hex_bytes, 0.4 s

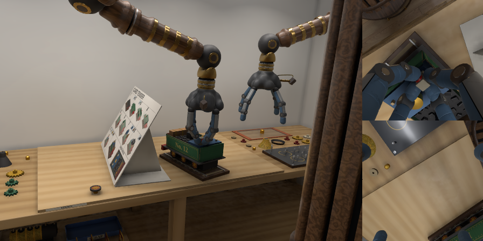R 344 281 1255, 0 100 0, -80 0 -61, 195, tips 0 -107 179, 107 0 179, 0 107 179, -107 0 179. L 87 332 1041, -2 100 -1, -78 -2 -63, 11, tips 0 16 178, 18 0 178, 0 -15 178, -15 0 179. Base. Camera 479, 1 25 97, 100 -5 0

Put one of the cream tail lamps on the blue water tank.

80080080080080080000E8008008008008008008008008008008008007FA7FC7FD800800800E8F80087682E8BE7F485A80175A84C743801859800800800
